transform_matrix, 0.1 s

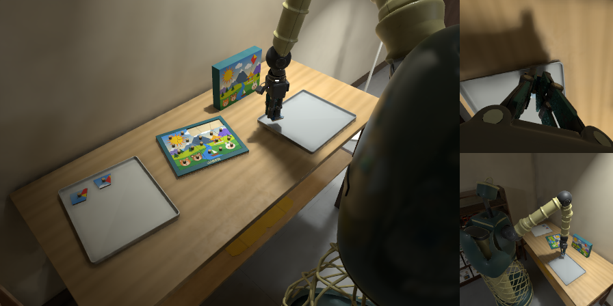R 422 -586 79, -1 0 -100, 52 -86 0, 10. Base. Camera 307 462 859, 19 -69 -69, -96 -27 0
matrix: 0.856 0.517 -0.009 0.422 0.517 -0.856 -0.001 -0.586 -0.008 -0.004 -1.000 0.079; gripper: 0.010
base: 0.000 0.000 0.000

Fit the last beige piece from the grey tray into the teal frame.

matrix: 0.966 0.260 -0.004 0.482 0.260 -0.966 0.002 -0.561 -0.003 -0.003 -1.000 0.085; gripper: 0.000
base: 0.000 0.000 -0.001
